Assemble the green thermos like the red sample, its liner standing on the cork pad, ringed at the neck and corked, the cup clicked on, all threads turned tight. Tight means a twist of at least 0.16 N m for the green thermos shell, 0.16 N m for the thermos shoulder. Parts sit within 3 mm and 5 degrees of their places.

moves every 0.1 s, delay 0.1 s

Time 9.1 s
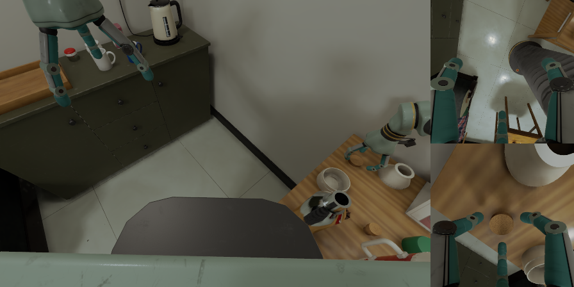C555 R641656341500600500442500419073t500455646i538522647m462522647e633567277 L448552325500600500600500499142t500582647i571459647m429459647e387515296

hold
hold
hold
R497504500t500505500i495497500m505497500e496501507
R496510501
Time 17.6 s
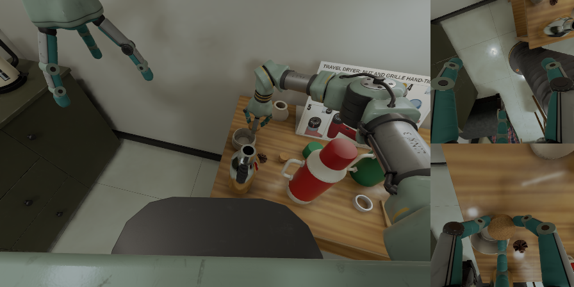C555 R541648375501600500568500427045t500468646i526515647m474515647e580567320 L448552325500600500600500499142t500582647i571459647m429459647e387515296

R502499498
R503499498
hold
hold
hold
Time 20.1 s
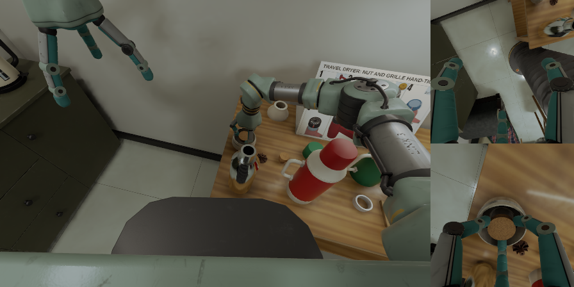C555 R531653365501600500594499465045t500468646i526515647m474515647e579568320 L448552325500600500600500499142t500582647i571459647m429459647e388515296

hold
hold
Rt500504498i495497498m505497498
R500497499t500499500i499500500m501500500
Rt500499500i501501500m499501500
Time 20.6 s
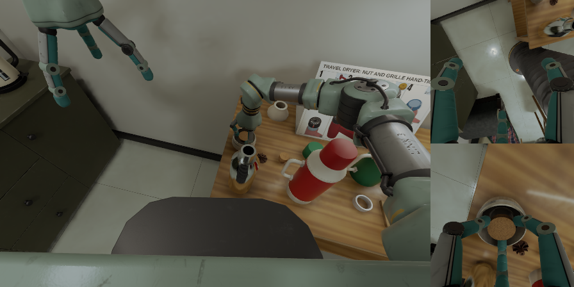C555 R531653365501600500594499465045t500468646i526515647m474515647e579568320 L448552325500600500600500499142t500582647i571459647m429459647e388515296

R500495499t500498500i502501500m498501500
R501489499t500497500i503502500m497502500
R501482499t500497500i503502500m497502500
R501482499t500499500i504502500m497502500
R500486499
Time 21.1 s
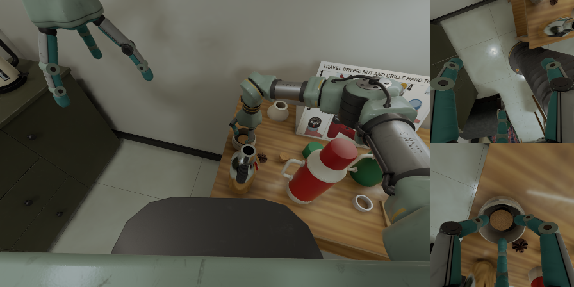C555 R531650365501600500594499465053t500464646i529517647m471517647e580566320 L448552325500600500600500499142t500582647i571459647m429459647e388515296

R500493498i501501500
hold
hold
hold
R505488497t500491501i507504500m493504500
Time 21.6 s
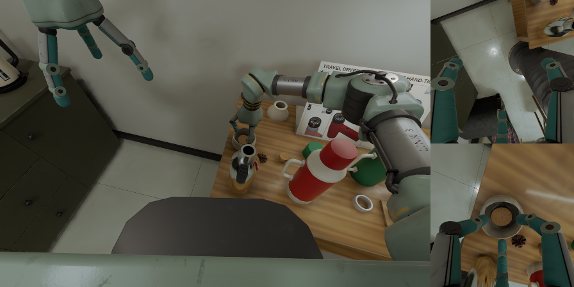C555 R531647365501600500594499465056t500464646i532518647m469518647e580564321 L448552325500600500600500499142t500582647i571459647m429459647e388515296

R512478495t500483501i514508500m485509500
R527468490500497501500t500477500i520512500m479512500
R542465485500494501500t500479499i520511499m480511499
R556464481499489500500
R565466478499486500500
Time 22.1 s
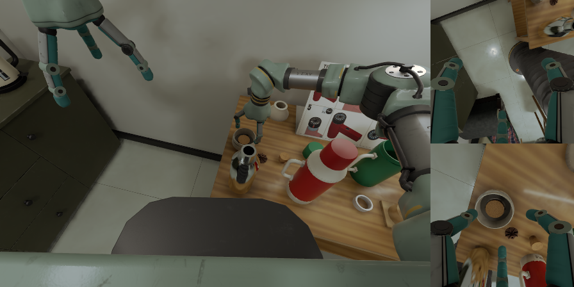C555 R538639363500600501594500467102t500440647i551529647m449529647e589558318 L448552325500600500600500499142t500582647i571459647m429459647e388515296

R570467477499483500500t500498500m498502500
R572468476500482500500
R571467475500481500500
R570466475500480500500
R569465474499479499500
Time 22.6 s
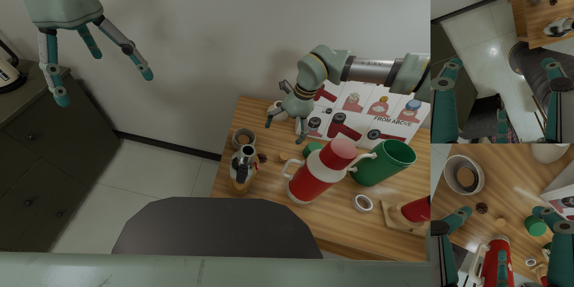C555 R566625354500600501600500490116t500434646i557533646m443533647e613547304 L448552325500600500600500499142t500582647i571459647m429459647e387515296

R568466474499478499500
R570470473499478499500
R571476473500479500500
R573484473500480500500
R575492473500481500500
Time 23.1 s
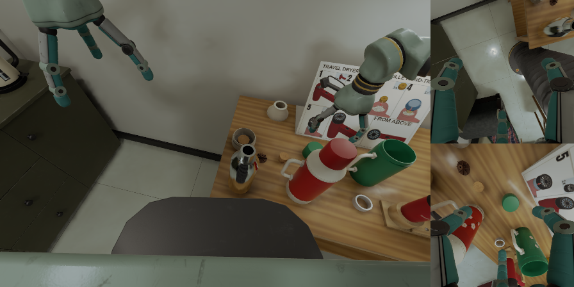C555 R596612344500600500598500522116t500434646i557533646m443533647e631539283 L448552325500600500600500499142t500582647i571459647m429459647e387515296

R576499473499482499500
R575503473499484499500
R569507475500488499500
R562508478500491499500
R549509482
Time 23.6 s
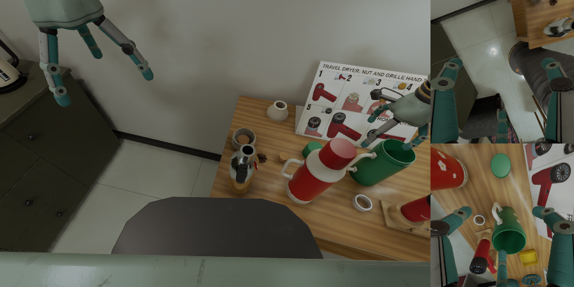C555 R631612332500600500589500546116t500434646i557533646m443533647e641543262 L448552325500600500600500499142t500582647i571459647m429459647e387515296

R537508486
R522506491
R511503495
hold
R500499499
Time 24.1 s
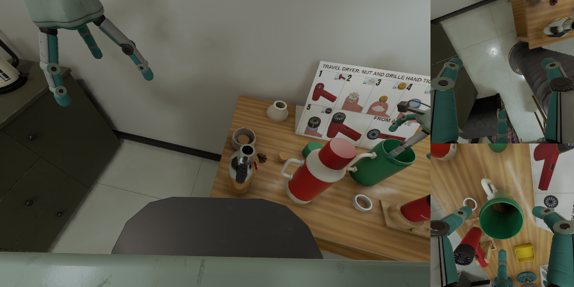C555 R643615328500600500587500549116t500434646i557533646m443533647e642545258 L447552325500600500600500499142t500582647i571459647m429459647e387515297

hold
hold
hold
hold
R497498499
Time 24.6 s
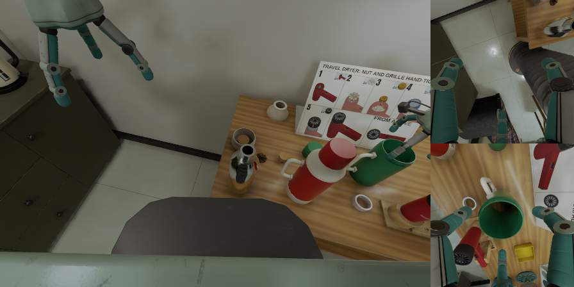C555 R644616328500600500587500549116t500434646i557533646m443533647e642545258 L448552325500600500600500499142t500582647i571459647m429459647e387515296

hold
hold
hold
hold
R498505499t500507500i495497500m504497500
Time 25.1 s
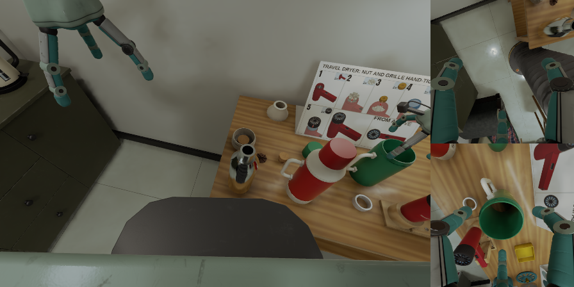C555 R643616328500600500587500549116t500434646i557533646m443533647e642545258 L448552325500600500600500499142t500582647i571459647m429459647e387515296

R497512499
R497515498500500501500i495497500m504497500
R498513498t500501500i495497500m505497500
R499507499i495497500
Rt500501500i495497500m505498500
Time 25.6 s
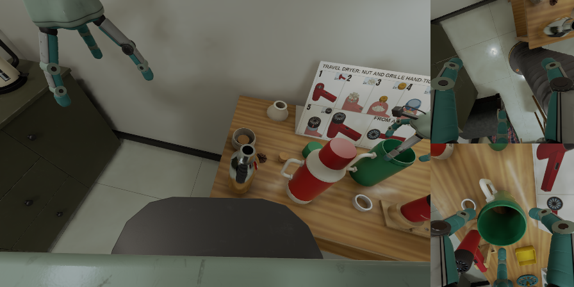C555 R643621328500600500587501549102t500440646i550529646m449529646e642546259 L448552325500600500600500499142t500582647i571459647m429459647e387515296

R499499499t500503500i495497500m505498500
Rt500504500i495497500m505497500
Rt500504500i495498500m504497500
Rt500504500i495498500m500499500
Rt500503500i500500501
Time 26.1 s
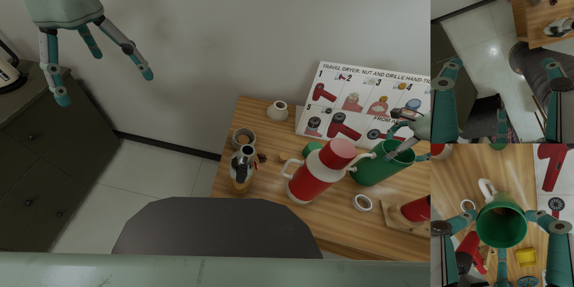C555 R643621328500600500587500549090t500445646i544525646m454526646e642546259 L448552325500600500600500499142t500582647i571459647m429459647e387515296

Rt500503500m500501500
Rt500504500
Rt500501500i498499500m502499500
Rt500515498i480488496m521488497
Rt500530494i462478487m539477488
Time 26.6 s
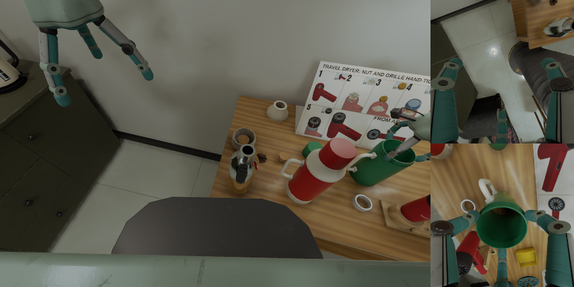C555 R643621328499600500587501549090t500448646i545526647m453527646e642546259 L448552325500600500600500499142t500582647i571459647m429459647e387515297

R497492500t500541488i452473477m549471478
R495482501t500540488
R485471505500497499500
R471464512500493499500e494483515
R454462519500488500500
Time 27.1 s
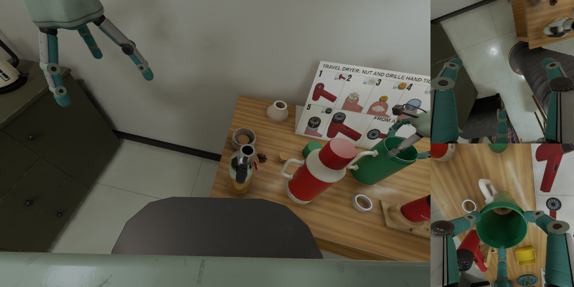C555 R641617328500600500587500549084t500450646i542524646m455526646e642545259 L447552325500600500600500499142t500582647i571459647m429459647e387515296

R441465525500483500500
R433469527500478500500
R429473528500473500500
R428476527500470500500
R426480526500468500500
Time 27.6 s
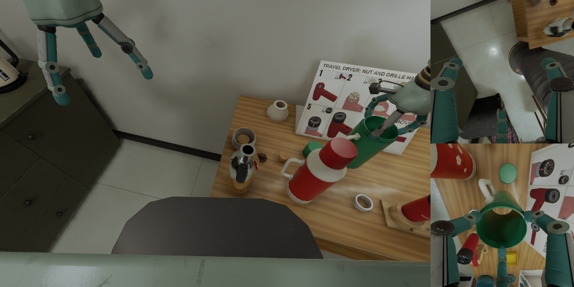C555 R618603339500600500572500570084t500451646i542524646m455526646e637536271 L447551325500600500600500499142t500582647i571459647m429459647e387514296

R425485525500468500500
R424490524500467501500
R423495523500467501500
R423499522500468501500
R423503521500469500500i452475477m548471478
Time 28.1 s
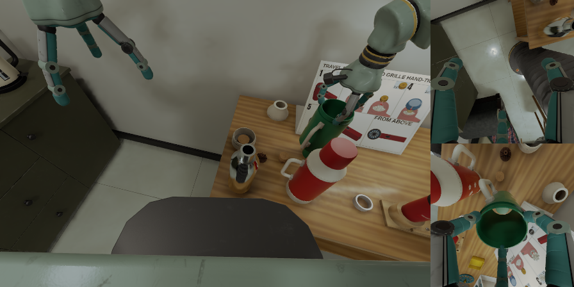C555 R587598350500600500532500595084t500451646i542524646m455526646e624529290 L448551325500600500600500499142t500582647i571459647m429459647e387514296

R424506520500471500500
R424509520501473500500
R424511520501476501500
R427512518501481501500
R432512516500488501500
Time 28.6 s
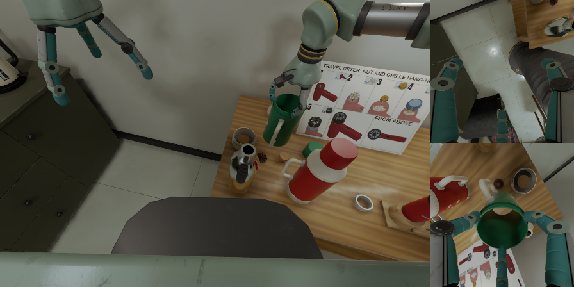C555 R551602360501600500487500599084t500451646i542525646m455526646e598530312 L448551325500600500600500499142t500582647i571459647m429459647e388514296

R443512513500494500500
R456511510
R471508507
R484504503
R494501501
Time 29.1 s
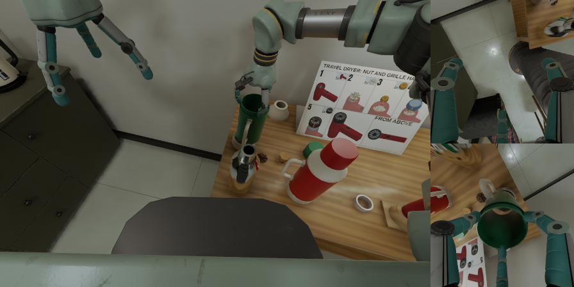C555 R532607365501600499478501598084t500451646i542525646m455526646e583533319 L448552325500600500600500499142t500582647i571459647m429459647e388514296

hold
hold
hold
hold
hold
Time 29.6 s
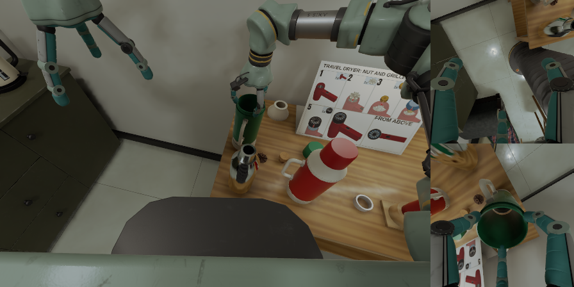C555 R530608365500600500479500598084t500451646i542525646m455526646e581533320 L448551325500600500600500499142t500582647i571459647m429459647e388514296

hold
R502499498
R503499498
hold
hold
